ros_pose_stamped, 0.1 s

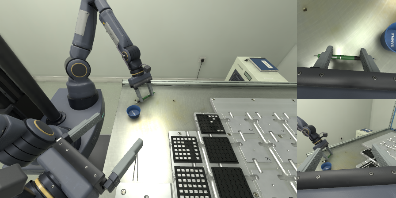R 359 -238 264, 54 84 -7, 84 -54 4, 110. L 416 111 19, 33 -40 -86, -78 -63 -1, 60. Camera 431 -386 517, -1 69 -72, 100 2 1
right_pose: {position: {x: 0.3590, y: -0.2383, z: 0.2644}, orientation: {x: -0.635, y: -0.363, z: -0.606, w: 0.312}}
right_gripper: {position: 0.1100}
left_pose: {position: {x: 0.4158, y: 0.1112, z: 0.0194}, orientation: {x: 0.869, y: -0.415, z: 0.243, w: 0.112}}
left_gripper: {position: 0.0600}

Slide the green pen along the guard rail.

right_pose: {position: {x: 0.3587, y: -0.2381, z: 0.2646}, orientation: {x: -0.635, y: -0.363, z: -0.606, w: 0.312}}
left_pose: {position: {x: 0.4058, y: 0.1220, z: 0.0188}, orientation: {x: 0.839, y: -0.474, z: 0.232, w: 0.132}}
